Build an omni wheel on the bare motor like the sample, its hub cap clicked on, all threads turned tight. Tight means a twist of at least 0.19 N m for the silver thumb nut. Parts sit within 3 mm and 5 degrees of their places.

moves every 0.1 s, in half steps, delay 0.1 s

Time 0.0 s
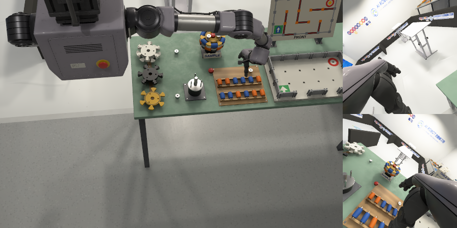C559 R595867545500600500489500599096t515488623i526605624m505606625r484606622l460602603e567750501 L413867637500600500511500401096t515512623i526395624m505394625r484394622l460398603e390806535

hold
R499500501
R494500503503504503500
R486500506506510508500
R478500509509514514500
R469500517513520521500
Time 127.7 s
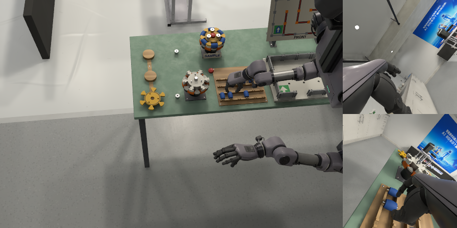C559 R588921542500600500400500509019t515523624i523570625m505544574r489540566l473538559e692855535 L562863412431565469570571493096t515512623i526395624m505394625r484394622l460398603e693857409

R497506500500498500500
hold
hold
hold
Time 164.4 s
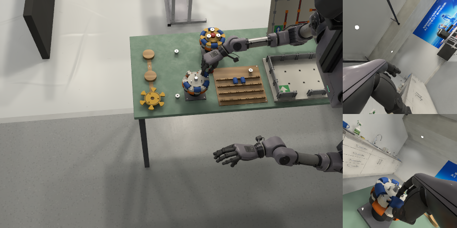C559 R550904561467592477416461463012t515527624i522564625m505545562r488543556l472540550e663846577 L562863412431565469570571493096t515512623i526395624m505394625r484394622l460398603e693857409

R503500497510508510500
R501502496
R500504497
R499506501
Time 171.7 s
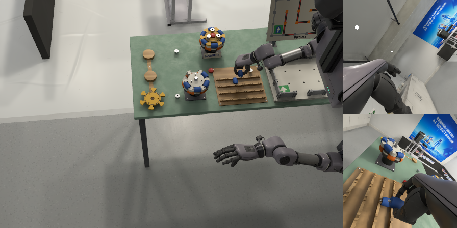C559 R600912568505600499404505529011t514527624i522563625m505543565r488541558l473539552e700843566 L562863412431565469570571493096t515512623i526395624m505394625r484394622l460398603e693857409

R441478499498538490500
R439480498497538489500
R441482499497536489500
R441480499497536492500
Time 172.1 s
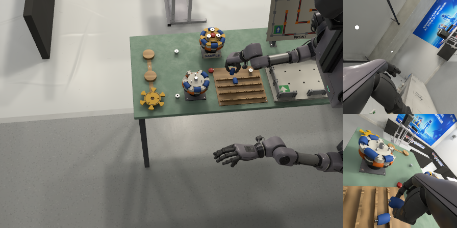C559 R588907568512599495417513554012t514527624i522564625m505544563r488542556l472540551e684853558 L562863412431565469570571493096t515512623i526395624m505394625r484394622l460398603e693857409

R442482501497538492500
R443482499495538490500
R443482499494538492500
R443482499493536493500
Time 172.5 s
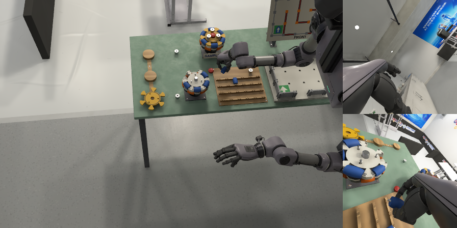C559 R576903568516598488435520574012t514527624i522564625m505544563r488542556l472540551e666857552 L562863412431565469570571493096t515512623i526395624m505394625r484394622l460398603e693857409

R443482502493538493500
R442480501493538493500
R442480501493538493500
R442482501493536493500
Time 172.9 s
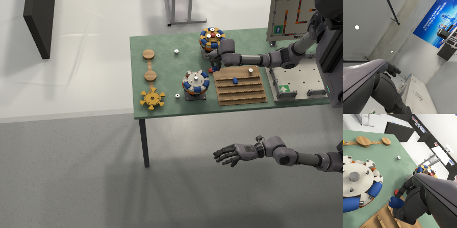C559 R564900567516596478459527587012t514527624i522564625m505544563r488542556l472540551e648856549 L562863412431565469570571493096t515512623i526395624m505394625r484394622l460398603e693857409

R439482501493538496500
R439480501493538496500
R436484501491538497500
R435490500491536497500
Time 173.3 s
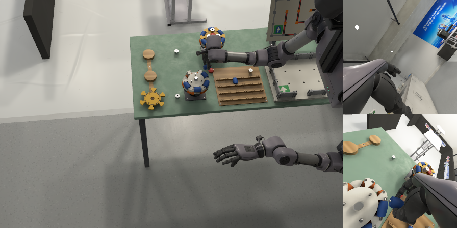C559 R551896567512594468485533593012t514527624i522564625m505544563r488542556l472540551e630852547 L562863412431565469570571493096t515512623i526395624m505394625r484394622l460398603e693857409

R438506499491532497500
R446522499493526499500
R469534498497516500500
R489534500
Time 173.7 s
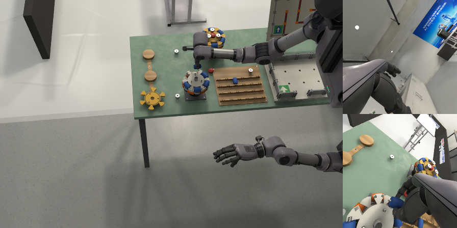C559 R538897567506591460507540592012t514527624i522564625m505544563r488542556l472540551e615843545 L562863412431565469570571493096t515512623i526395624m505394625r484394622l460398603e693857409

R500522500
hold
hold
hold
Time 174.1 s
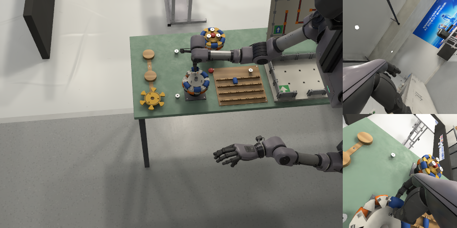C559 R537901567505592460509540591012t514527624i522564625m505544563r488542556l472540551e613842544 L562863412431565469570571493096t515512623i526395624m505394625r484394622l460398603e693857409

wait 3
R499500501500502500500
R500502503500506500500
R500504503
R500508500
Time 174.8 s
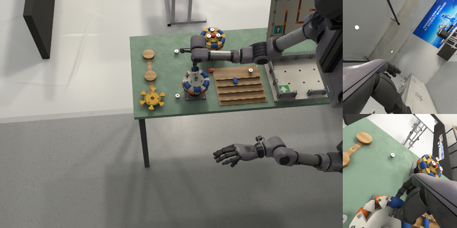C559 R537901567504592460511539591012t514527624i522564625m505544563r488542556l472540551e613842544 L562863412431565469570571493096t515512623i526395624m505394625r484394622l460398603e693857409

R500508500
R500508500
R499510501
R500512500
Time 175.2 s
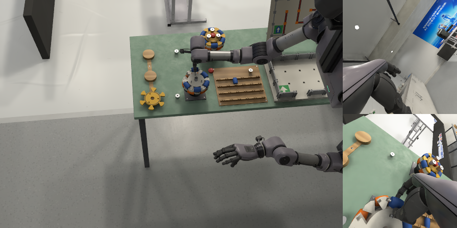C559 R537903567504592460512539591012t514527624i522564625m505544563r488542556l472540551e612842544 L562863412431565469570571493096t515512623i526395624m505394625r484394622l460398603e693857409

R500510500
R500510500
R500510500
R500510500
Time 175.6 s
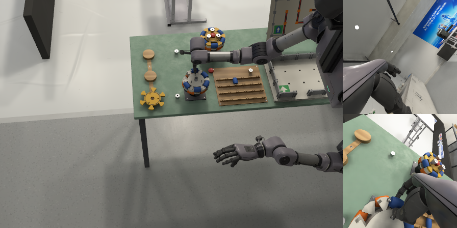C559 R537905567504592460512539591012t514527624i522564625m505544563r488542556l472540551e612842543 L562863412431565469570571493096t515512623i526395624m505394625r484394622l460398603e693857409

R500508500
R500500500
hold
hold
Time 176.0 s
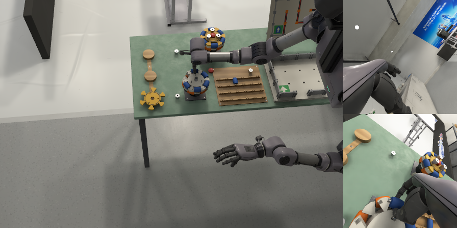C559 R537906567503591460512540591012t514527624i522563625m505544563r488542556l472540551e612842543 L562863412431565469570571493096t515512623i526395624m505394625r484394622l460398603e693857409

hold
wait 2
Rt503510498i499491497m500501500r500501500
Rt501504499i499496499m500501500
Rt500499500i500501500m500499500r500499500
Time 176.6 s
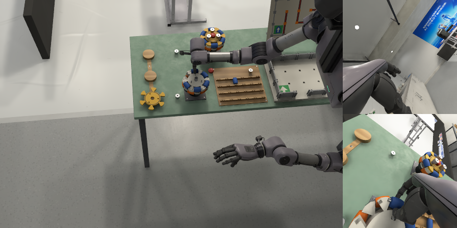C559 R537906567503592460512539591012t514527624i522563625m505545563r488542556l472540551e612842543 L562863412431565469570571493096t515512623i526395624m505394625r484394622l460398603e693857409

Rm500499500r500499500
Rt500499500i500501500
Rt500499500
Rt500498500i500502500
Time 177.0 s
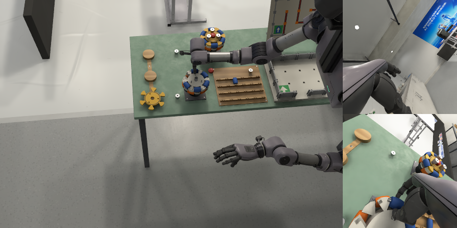C559 R537906567503592460512539591015t514525624i522565626m505544563r488542556l472540551e612842543 L562863412431565469570571493096t515512623i526395624m505394625r484394622l460398603e693857409

Rt500497500i500503500
Rt500498500i500502500
Rt500498500
R500498500t500498500
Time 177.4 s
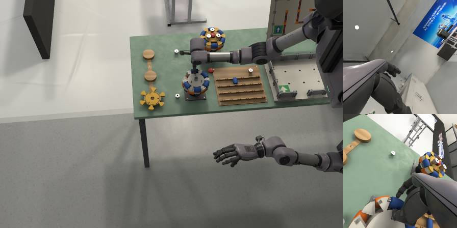C559 R537906567503592460512539591017t514524624i522568626m505544563r488542556l472540551e612842543 L562863412431565469570571493096t515512623i526395624m505394625r484394622l460398603e693857409

R501478499
R503452500t500497500
R514438499503488500500
R533444500507472501500t500500501i500502500m500499505r500499504l500499503
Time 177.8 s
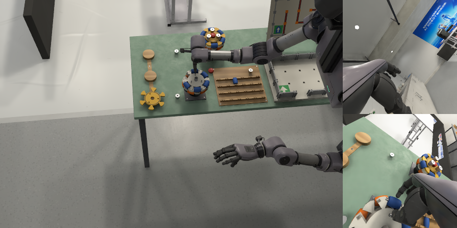C559 R537900567503592460511539591019t514522624i522568626m505544563r488542556l472540551e613842544 L562863412431565469570571493096t515512623i526395624m505394625r484394622l460398603e693857409

R559474498511454502500m500500506r500499505l500498505
R579506497513442504500m500500506r500498506l501498506
R589530495513436504500t501501500m500500506r500499506l500499505
R588538497514434508500m500500505r500500505
